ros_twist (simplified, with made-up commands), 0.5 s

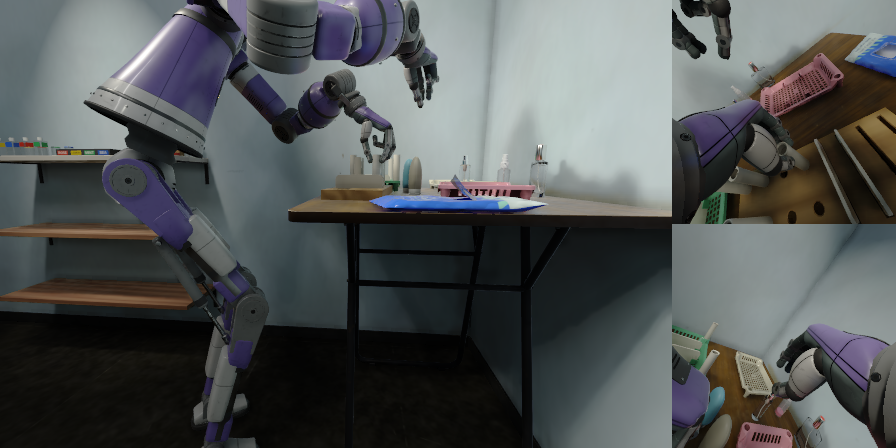R 517 -232 1001, 50 29 -82, 71 41 58, 24, tips 15 27 125, 23 66 125, 6 67 126, -10 40 66. L 422 -172 851, 0 0 -100, -84 54 0, 15, tips 15 -31 124, 24 -59 126, 6 -61 125, -10 -41 62. Base. Camera -24 -887 806, 41 90 -16, 91 -41 0

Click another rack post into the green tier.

right_twist: {linear: {x: 0.000, y: 0.000, z: 0.000}, angular: {x: 0.00, y: 0.00, z: 0.00}}
right_gripper: {position: 0.024}
right_thumb: {thumb_x: 0.000, thumb_y: 0.000, thumb_z: 0.000}
right_index: {index_x: 0.000, index_y: 0.000, index_z: 0.000}
right_middle: {middle_x: 0.000, middle_y: 0.000, middle_z: 0.000}
right_ring: {ring_x: 0.000, ring_y: 0.000, ring_z: 0.000}
left_twist: {linear: {x: 0.000, y: 0.000, z: 0.029}, angular: {x: 0.00, y: 0.00, z: 0.00}}
left_gripper: {position: 0.000}
left_thumb: {thumb_x: 0.000, thumb_y: 0.000, thumb_z: 0.000}
left_index: {index_x: 0.000, index_y: 0.000, index_z: 0.000}
left_middle: {middle_x: 0.000, middle_y: 0.000, middle_z: 0.000}
left_ring: {ring_x: 0.000, ring_y: -0.002, ring_z: -0.006}
cmd_vel: {linear: {x: 0.000, y: 0.000}, angular: {z: 0.000}}
